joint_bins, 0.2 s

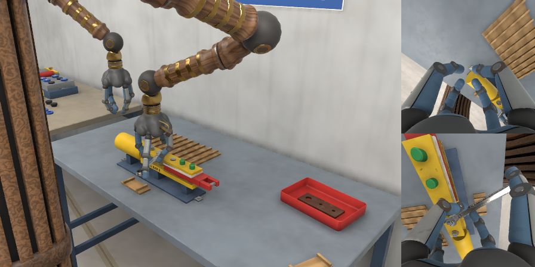R joints 15 71 -126 112 53 -65 -14, 409 55 133, 3 4 -100, -57 82 1, 12, tips 0 -14 178, 117 -3 177, 1 17 178, -129 0 171. L joints 66 94 -133 114 73 -49 -126, 513 423 208, 0 0 -100, 100 2 0, 34, tips 0 27 179, 27 0 179, 0 -27 179, -26 0 179. Torso joints 633. Base. Camera -339 -927 735, 65 65 -38, 71 -71 0

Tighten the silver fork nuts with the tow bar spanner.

127 117 137 125 124 116 167 1 128 128 128 128 128 128 128 128 128 128 128 128 128 128 128 128 128 128 128 44 128 128 128 128 128 128 128 128 128 128 128 128 128 128 128 128
